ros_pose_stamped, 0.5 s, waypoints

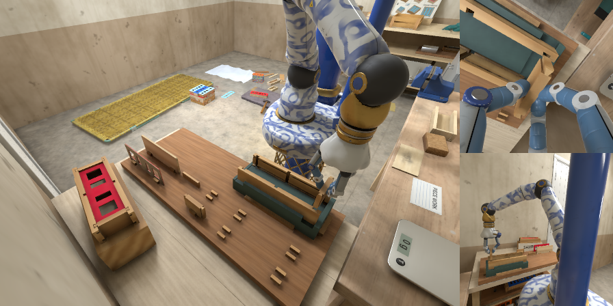R 436 265 161, -1 -1 -100, 0 100 -1, 5, tips 0 -16 146, 5 6 143, -5 6 144. Base. Camera 824 308 544, -57 -50 -65, -65 76 -1
pose: {position: {x: 0.4358, y: 0.2653, z: 0.1611}, orientation: {x: 0.000, y: -1.000, z: 0.007, w: 0.004}}
gripper: {position: 0.0051}
thumb: {thumb_x: 0.0000, thumb_y: -0.0162, thumb_z: 0.1462}
index: {index_x: 0.0053, index_y: 0.0057, index_z: 0.1435}
middle: {middle_x: -0.0050, middle_y: 0.0057, middle_z: 0.1441}
base: {forward: 0.0000, left: 0.0000, turn_left: 0.000}

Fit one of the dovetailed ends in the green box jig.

pose: {position: {x: 0.4358, y: 0.2653, z: 0.1491}, orientation: {x: 0.001, y: -1.000, z: 0.009, w: 0.006}}
gripper: {position: 0.0173}
thumb: {thumb_x: 0.0000, thumb_y: 0.0086, thumb_z: 0.1313}
index: {index_x: -0.0174, index_y: -0.0096, index_z: 0.1235}
middle: {middle_x: 0.0189, middle_y: -0.0107, middle_z: 0.1231}
base: {forward: -0.0003, left: -0.0002, turn_left: 0.000}
